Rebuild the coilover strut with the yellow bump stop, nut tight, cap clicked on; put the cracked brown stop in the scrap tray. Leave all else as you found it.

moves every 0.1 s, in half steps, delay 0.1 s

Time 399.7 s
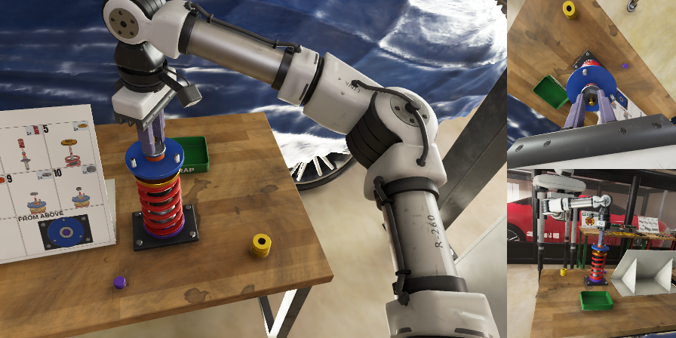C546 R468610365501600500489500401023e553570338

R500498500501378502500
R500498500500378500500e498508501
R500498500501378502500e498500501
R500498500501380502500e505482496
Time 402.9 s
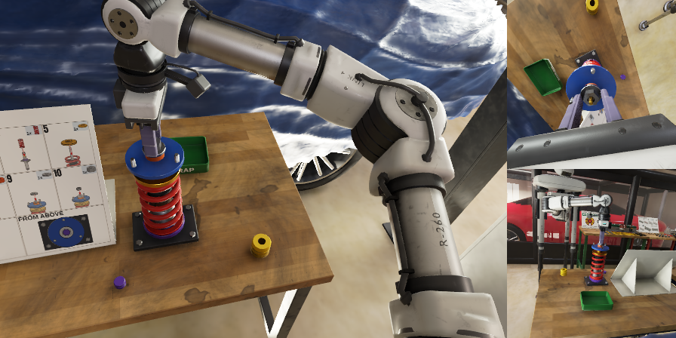C546 R467609365500600500481500402034e553564337

R500500500499626498500
R500500500500626500500e500476493
R499500498500626500500
R502500499498628501500e502478493
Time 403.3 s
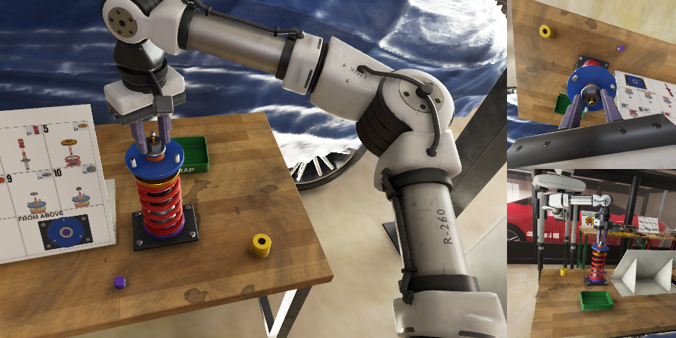C546 R467609365500600500413500451034e553560336

R500500500498628501500
R500500500500626500500e498474491
R500500500500626500500e499494498
R500498500500626500500
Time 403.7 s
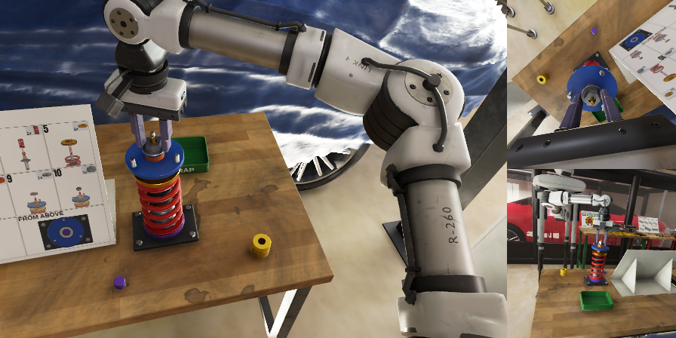C546 R467609365500600500406500535034e553557335

R500500500498620501479
R500500500500578500500
R500500500500534500500
R500500500
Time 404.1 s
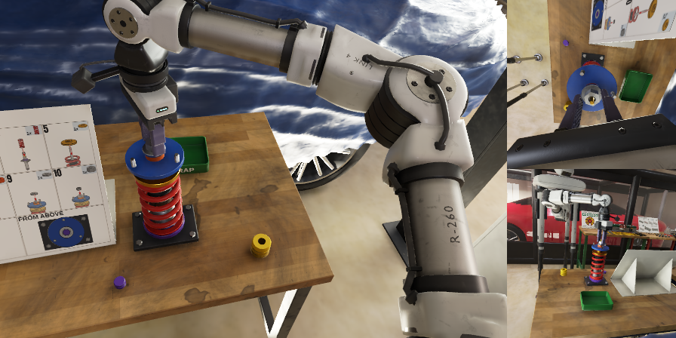C546 R467609365500600500449500586026e553556334

hold
hold
R500500497499490498500
R500500497499450498500
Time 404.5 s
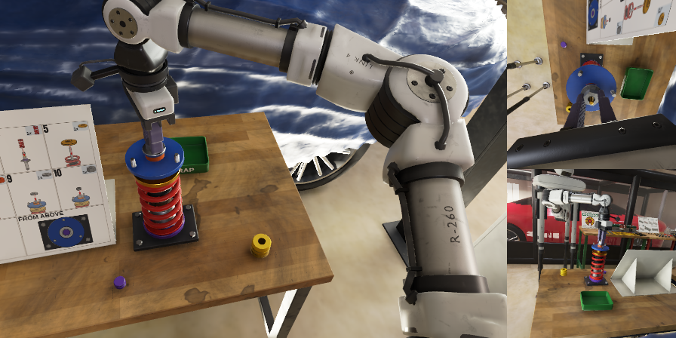C546 R467609365500600501448499586023e553556335

R500500497500406500500e499516506
R502500499500378500500
R502500499500372500500e500520507
R500500497500370500500
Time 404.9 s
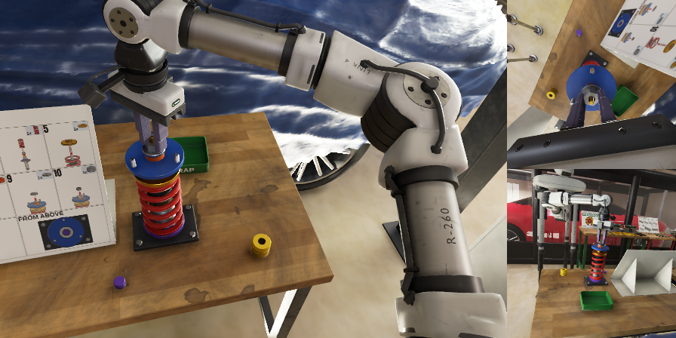C546 R467609365500600500405500530023e553560336

R500498497502370499500e499518506
R500498497502370499500
R502498499500372500500e502516503
R502498499500372500500
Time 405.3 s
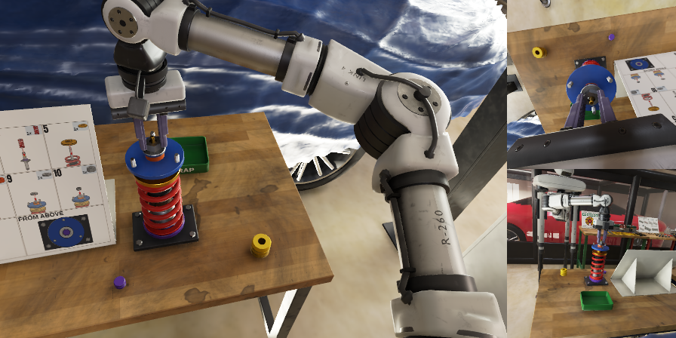C546 R467609365500600500415500447023e553564337

R502498499500370500500e498514504
R502498499501370502500
R502498499501372502500e502514503
R502498499501372502500
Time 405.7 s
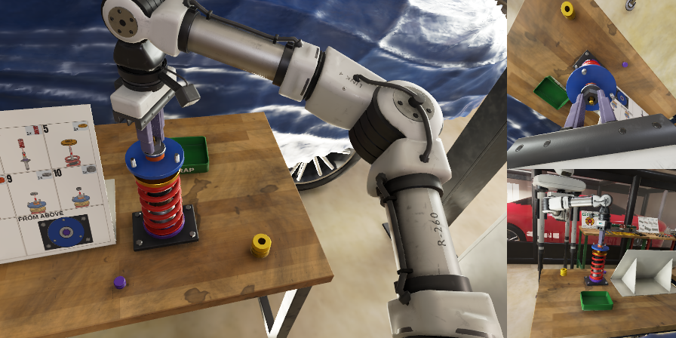C546 R467609365500600500487500401023e553568338

R502498499501372502500e500512503
R502498499501372502500
R502498499503372500500e500510503
R502498499503370500500
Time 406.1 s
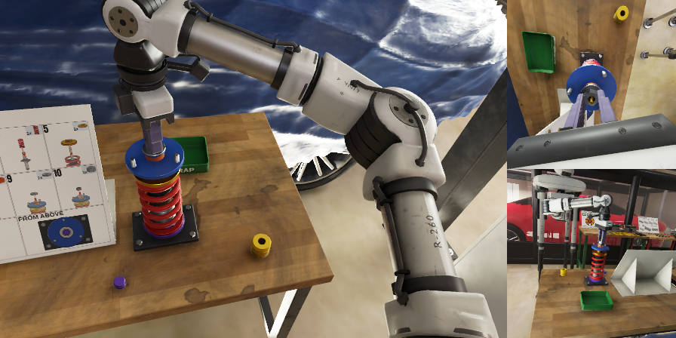C546 R467609365500600500567499426023e552570338

R502498499501370502500e501508502
R502498499501372502500e503502500
R502498499501372502500e503482498
R500498500501372502500e503484498
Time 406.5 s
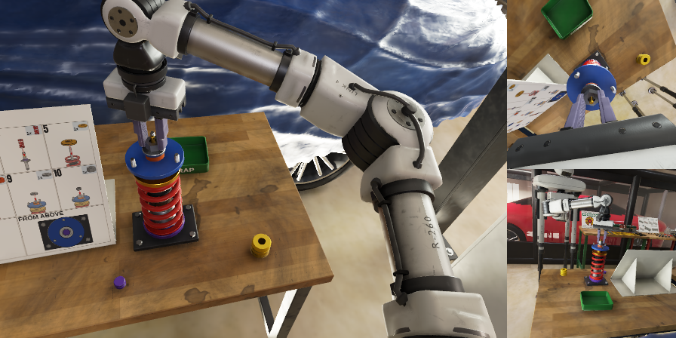C546 R467609365501600500600499504023e552570338

R500498500501370502500
R500498500501370502500e501510502
R500498500501380502511
R500498500501422502500
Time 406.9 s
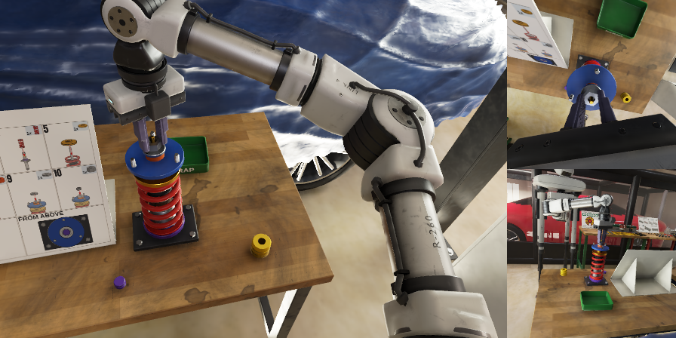C546 R467609365501600500561500579023e552571339

hold
hold
R500502500500500500500
hold
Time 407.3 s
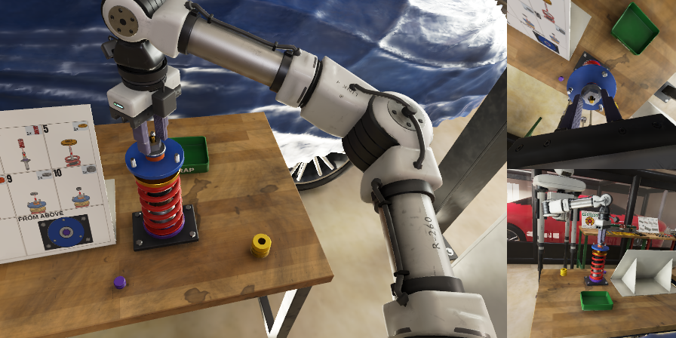C546 R467609365500600500549500587034e552572339

R500500500
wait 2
R500500500500548500500e502494499
R500500500500598500500e503488498
R500500500498626501500
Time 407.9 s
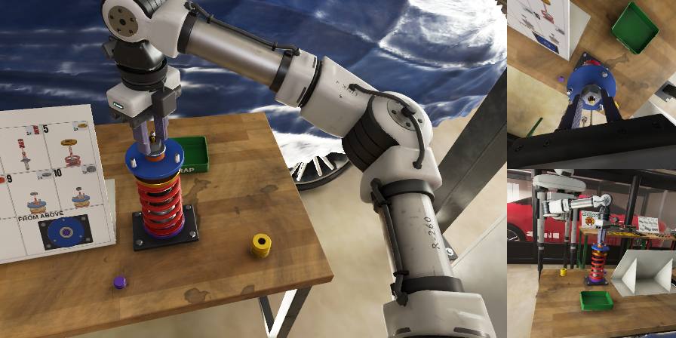C546 R467609365501600500566500576034e552571339

R500500500498626501500e505484496
R500500500500626500500
R500500500500626500500e502482496
R502500499500626500500
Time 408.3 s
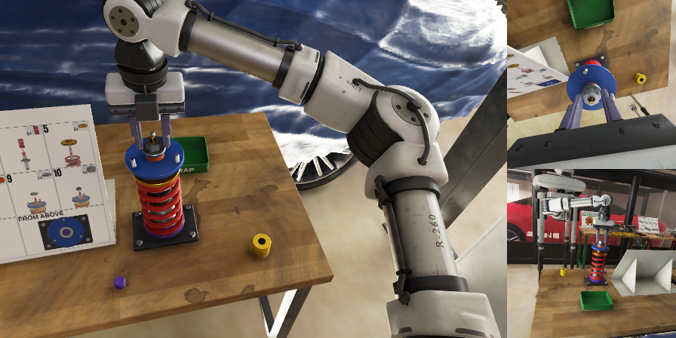C546 R467609365500600500600500499034e553568338

R503500500497628500500e500484497
R500500500497628500500
R498500501500626500500e501478494
R499500498500626500500
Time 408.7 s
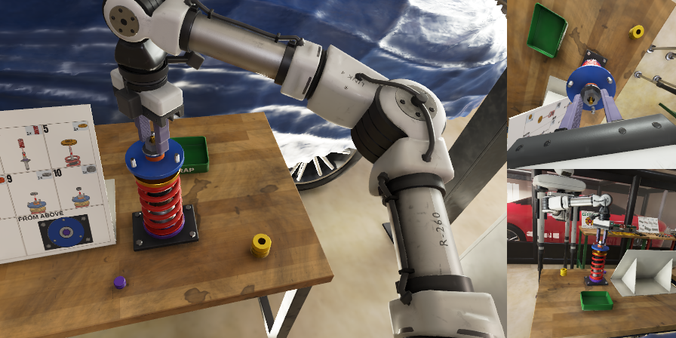C546 R467609365500600500563500422034e553565337

R500500500500626500500e501480494
R500500500497628500500
R500500500499628498500e500478493
R500500500500626500500
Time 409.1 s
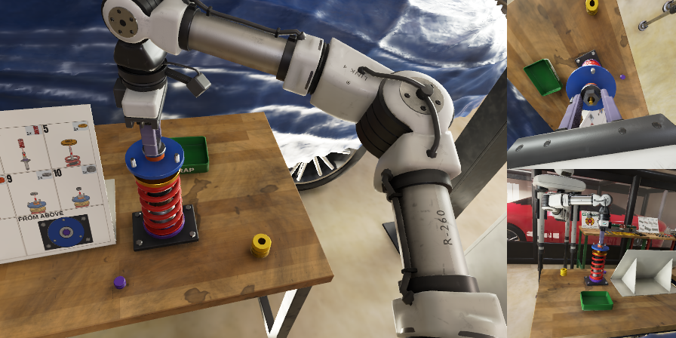C546 R467609365500600500481500402034e553561336

R500500500500626500500e501474492
R500500500498626501500
R500500500498628501500e500478493
R500500500500626500500e502496499
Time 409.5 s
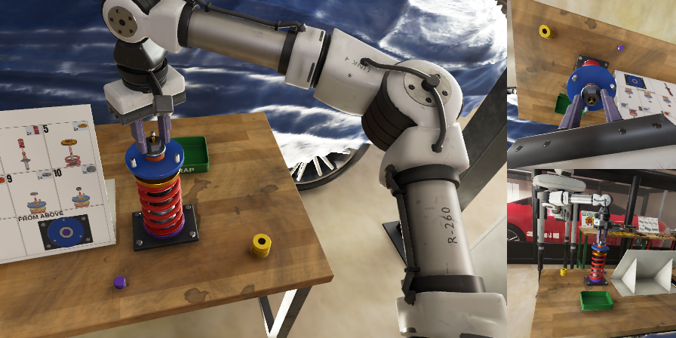C546 R467609365500600500413500451034e553557335

R500500500500626500500
R500500500500626500500
R500500500500628500500e498504501
R502500499498628501500
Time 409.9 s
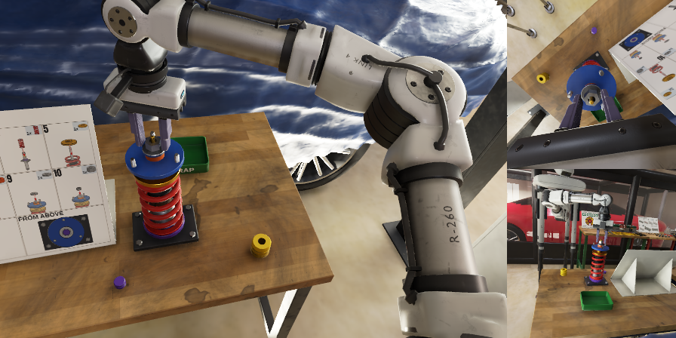C546 R467609365500600501406500535034e553557335

R500502500498618501479
R500500500500578500500
R499500498500534500500
hold
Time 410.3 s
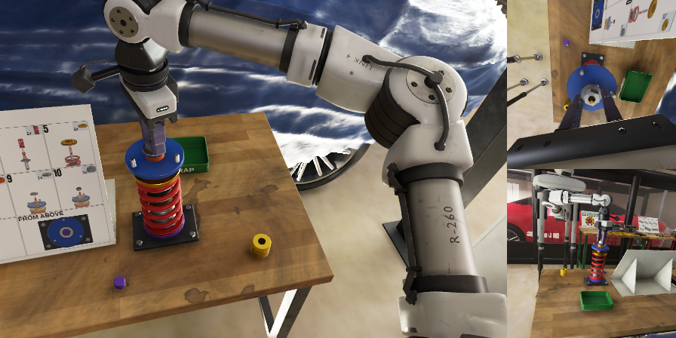C546 R467609365500600500449500586034e553556335

hold
R502500499499498498500
R502500499499490498500e499496498
R502500499499450498500
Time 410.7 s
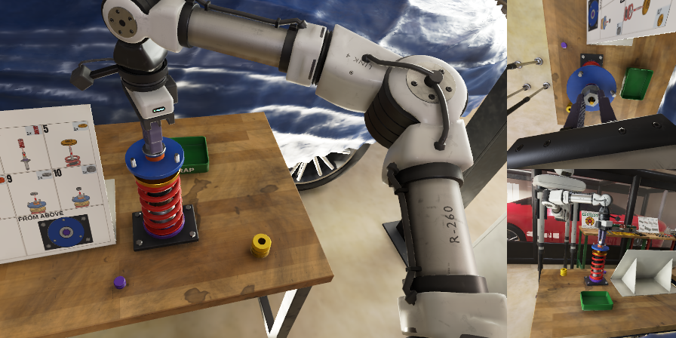C546 R467609365500600500449500586023e553556334

R503500500500406500500e501512504
R503498500500380500500
R503498500500374500500e500522507
R502498499500372500500
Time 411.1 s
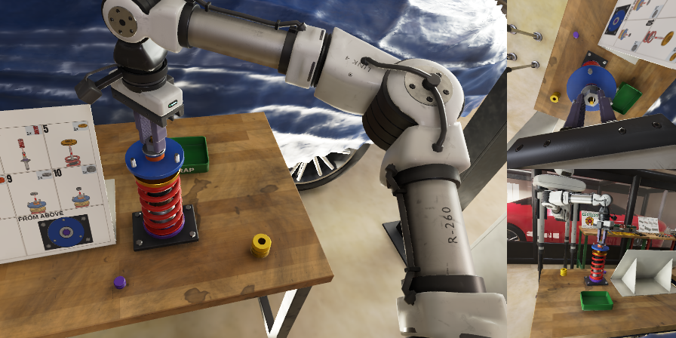C546 R467609365500600500408500540023e553560336

R502498499502372499500e499518506
R500498500503374500500
R500498500501374502500e501516504
R500498500501374502500
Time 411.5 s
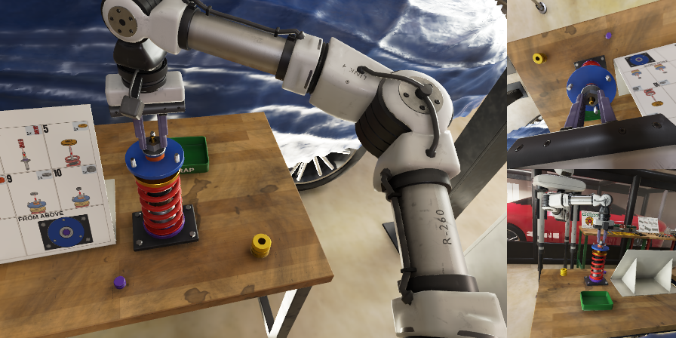C546 R467609365500600500411500455023e553564337

R500498500501372502500e502514503
R500498500501372502500
R500498500501372502500e500510503
R500498500501374502500
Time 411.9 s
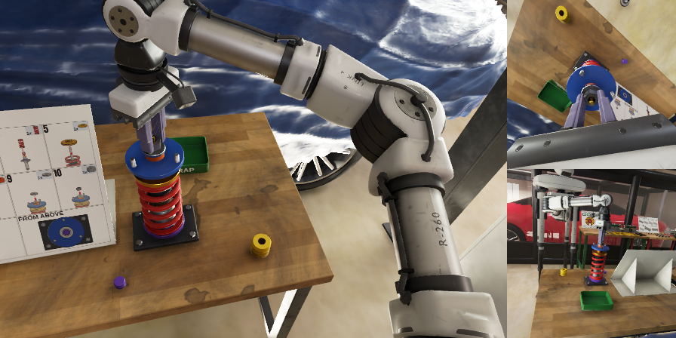C546 R468609365500600500477500403023e553567338

R500498500501374502500e500512503
R500498500501374502500
R499498498501372502500e501508502
R499498498501372502500
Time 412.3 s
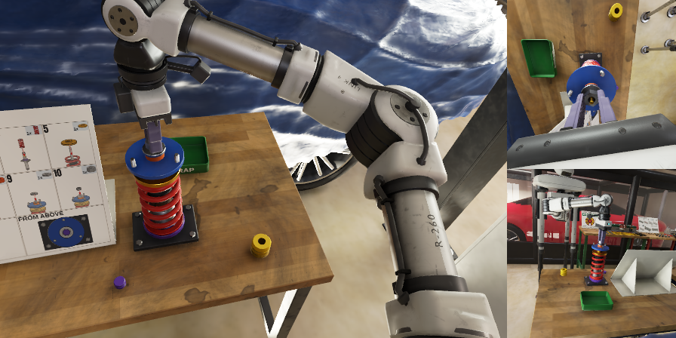C546 R467609365501600500559499420023e552570338

R499498498501374502500
R500498497501374502500e503500500
R500498497501372502500e509482496
R500498497501372502500e508486497
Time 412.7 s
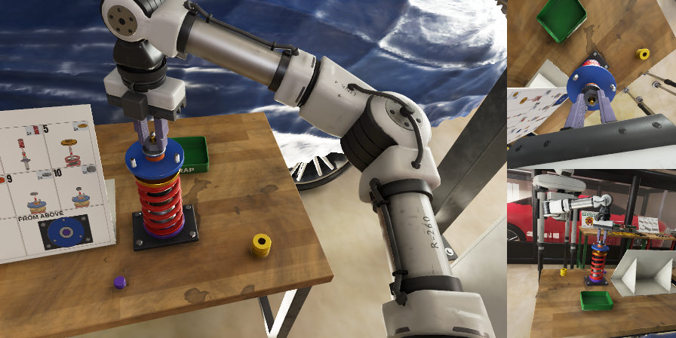C546 R467609365501600500600499494023e552569338

R500498497501374502500
R500498497500374500500e501510502
R502498499500380500511
R502498499500420500500
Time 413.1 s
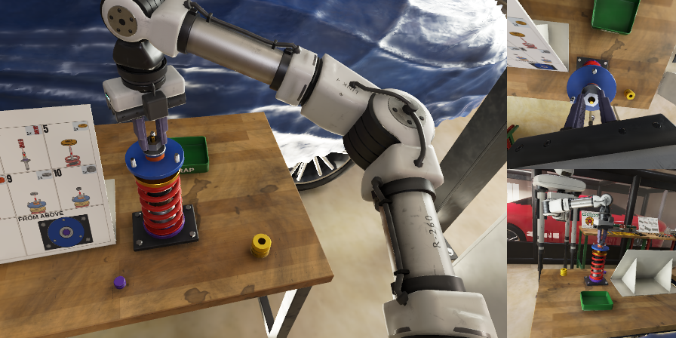C546 R467609365501600500569499572023e552571339

hold
hold
R502498499500500500500
hold
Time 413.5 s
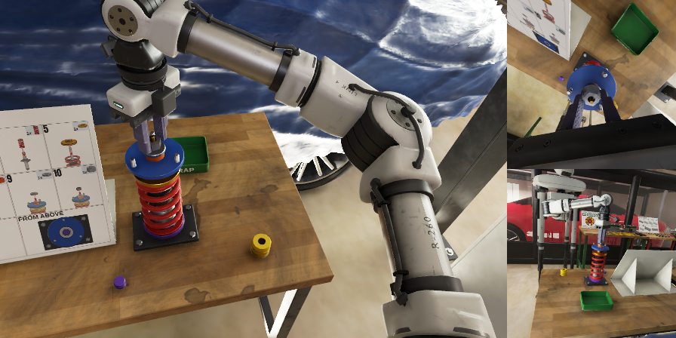C546 R468608365500600500549499587034e552572339

R500502500500508500500
R500500500498550501500e502492499
R500500500498594501500
R500500500500620500500e505484496
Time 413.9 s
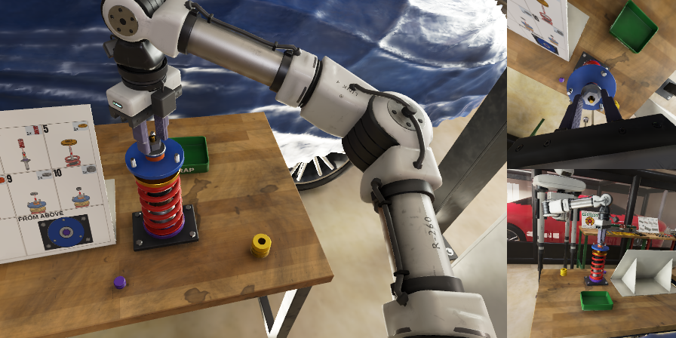C546 R467609365500600500566500575034e552571339

R500500500500626500500
R500498500500628500500e500484497
R500500500498628501500
R500500500497626500500e504482495
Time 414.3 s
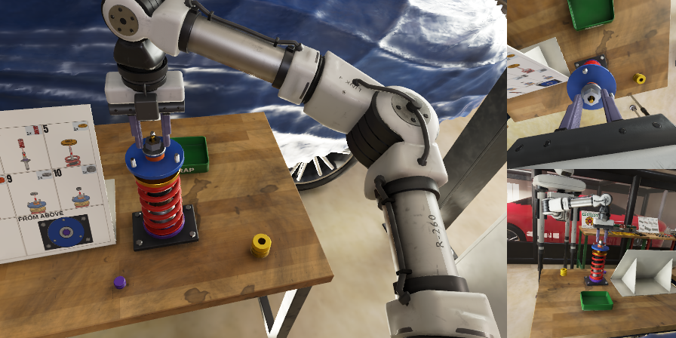C546 R467608365500600500600500498034e553568338

R502500499497626500500
R500500500499626498500e501480494
R500502500500626500500
R500500500500626500500e499480496
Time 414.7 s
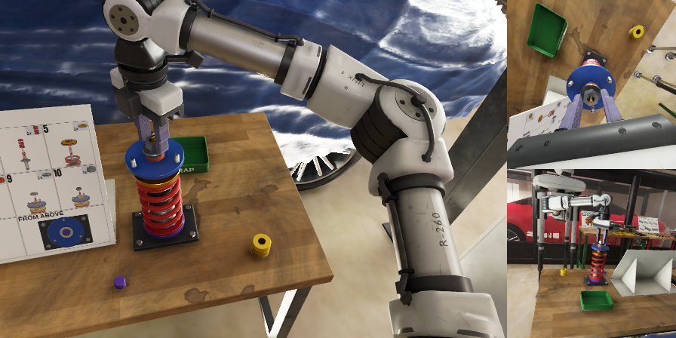C546 R467609365500600500563500423034e553565337

R500500500500628500500
R500500500499628498500e500478493
R500500500497626500500
R500500500500626500500e500476493
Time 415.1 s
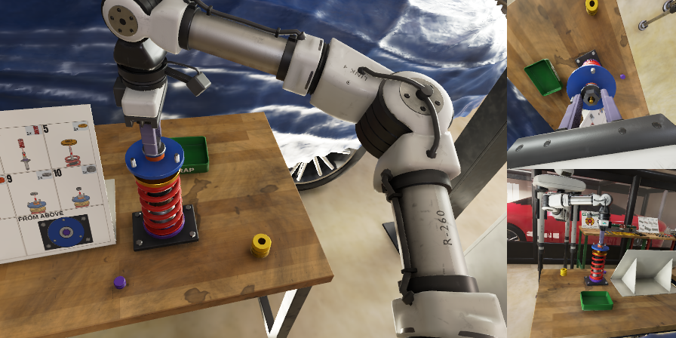C546 R468609365501600500481500402034e553561336

R500500500500626500500
R500500500500628500500e501474492
R500500500498628501500
R500498500500626500500e502496499
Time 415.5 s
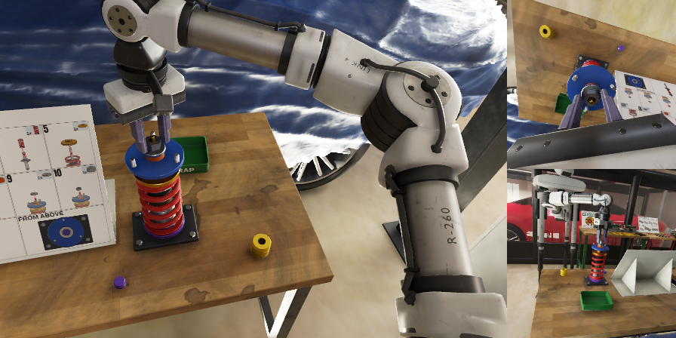C546 R467609365500600500413500451034e553556335

R500500500500626500500
R500502500500626500500
R500500500498628501500e500502500
R500500500498626501500
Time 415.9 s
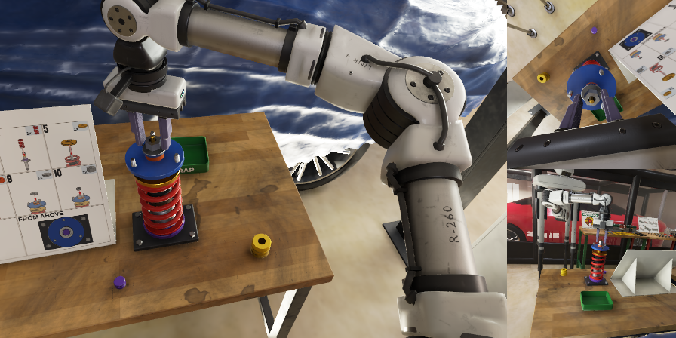C546 R467609365500600500406500535034e553557335

R500500500500618500479
R500500500500578500500
R499500498500534500500
R500500500
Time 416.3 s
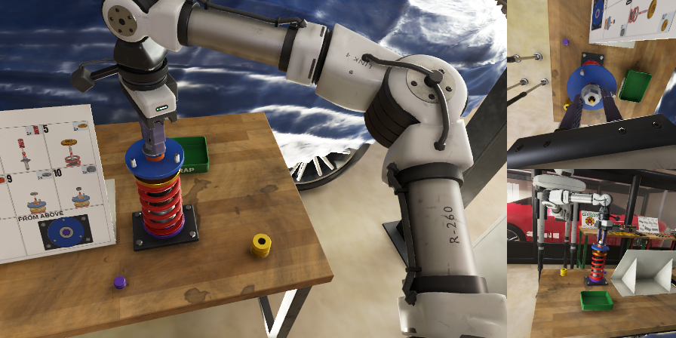C546 R467608365500600500449500586034e553556334

hold
hold
hold
hold
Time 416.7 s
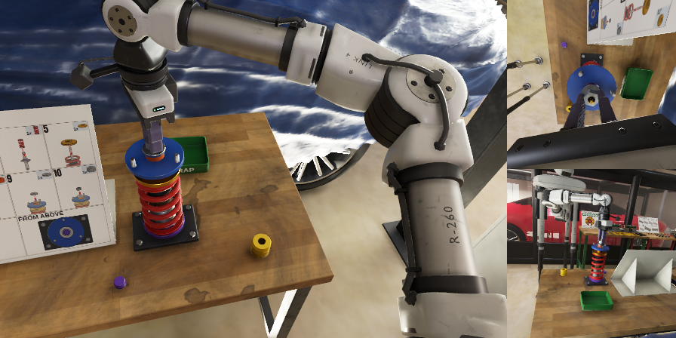C546 R467609365500600500449500586023e553556334

R502500499500452500500e500504503
R502498499500402500500
R502498499500374500500e500520507
R502498499500372500500
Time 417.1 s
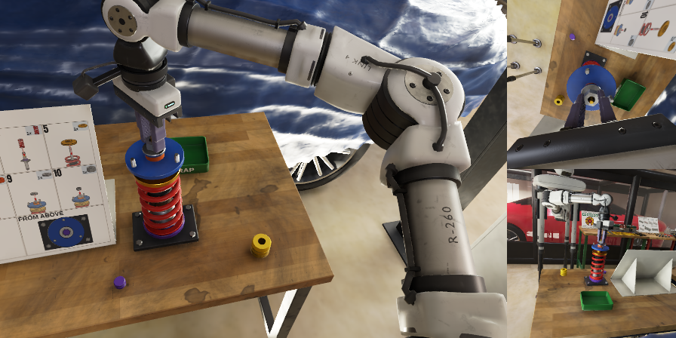C546 R467609365500600500413500549023e553559335

R502498499500374500500e502520506
R502498499500372500500
R502498499503372500500e499516506
R502498499501372502500
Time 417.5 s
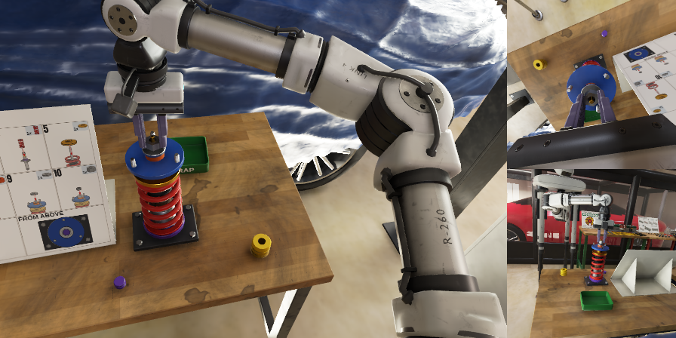C546 R467609365500600500406500465023e553563337

R502498499501374502500e501516504
R502498499500372500500
R502498499500372500500e498514504
R502498499501372502500
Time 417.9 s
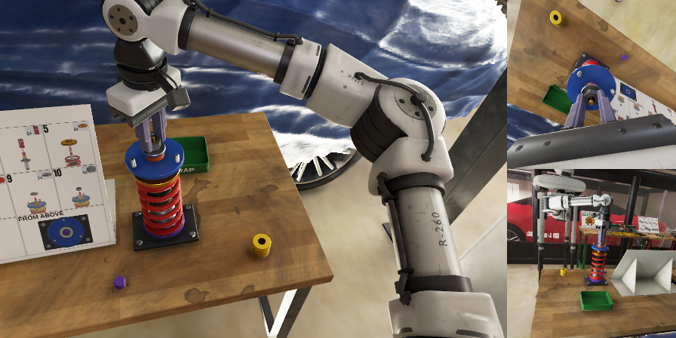C546 R467609365500600500466500406023e553566338

R502498499501374502500e498510504
R502498499501372502500
R500498500501372502500e500510503
R502498499500372500500
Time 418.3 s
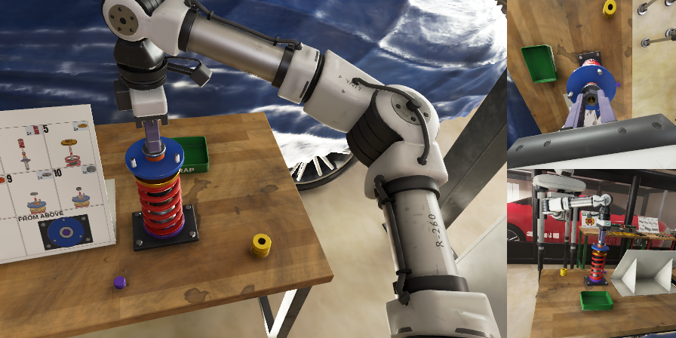C546 R467609365500600500551500414023e552569338

R502498499501374502500e501508502
R502498499501374502500
R502498499501372502500e503488498
R502498499501372502500e503484498
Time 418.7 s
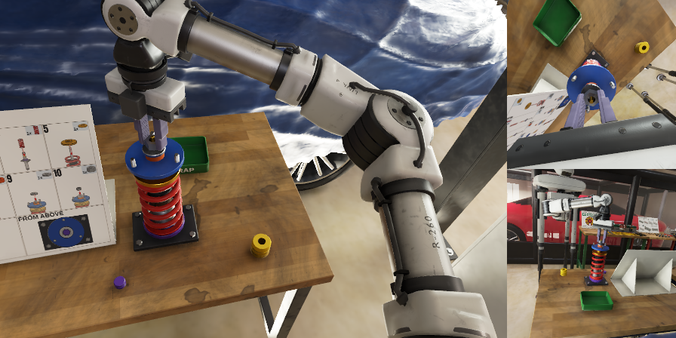C546 R467609365501600500599499483023e552570338

R502498499501374502500
R502498499501374502500e501506502
R502498499501374502500
R502498499501380502511e501508502
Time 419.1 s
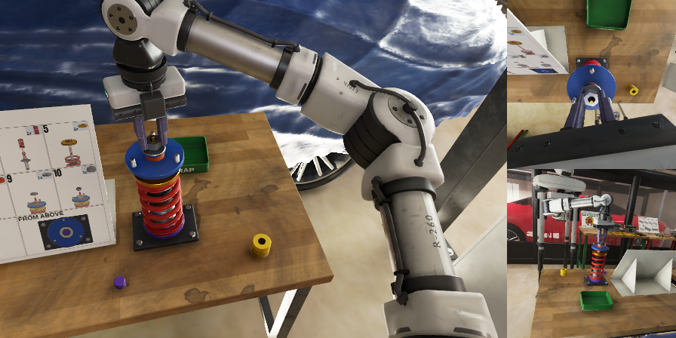C546 R467608365501600500576500565023e552570338

R502498499501420502500
hold
hold
R500498500
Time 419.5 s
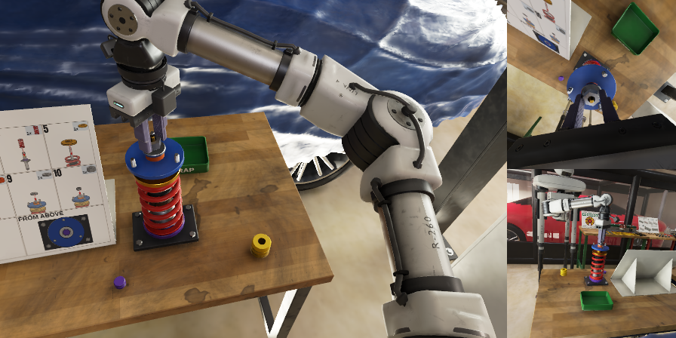C546 R468608365500600500549500587034e552571339

hold
R498500501500508500500
R500500500500548500500
R500500500500594500500e503488498
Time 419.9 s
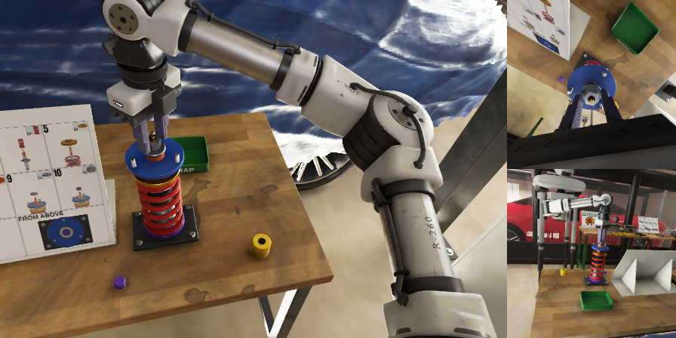C546 R467608365500600500559500581034e552571339

R500500500500620500500
R500500500500626500500e505486496
R502500499498626501500
R500500500498628501500e500484497
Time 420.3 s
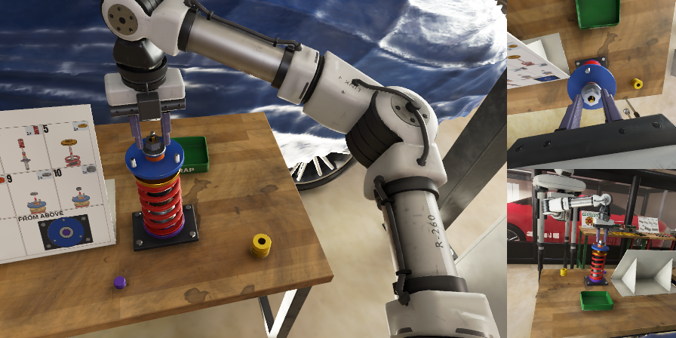C546 R467608365500600501600500510034e553569338

R500500500497628500500
R500500500499628498500e501480494
R500500500500626500500
R500500500500626500500e504480495
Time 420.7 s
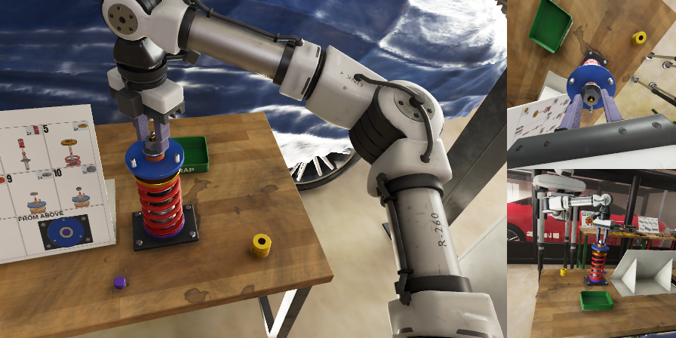C546 R467608365500600500571500430034e553565337

R500500500498626501500
R500500500497626500500e501480494
R500500500500626500500
R500500500500628500500e500476493
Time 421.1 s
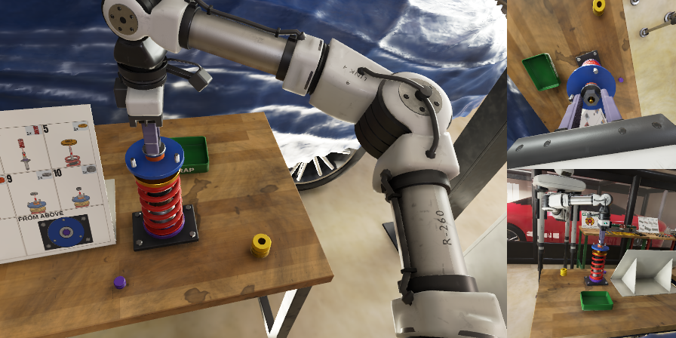C546 R467608365500600500492500400034e553562336

R502500499500628500500
R500500500498628501500e500476493
R500500500497626500500
R500500500498626501500
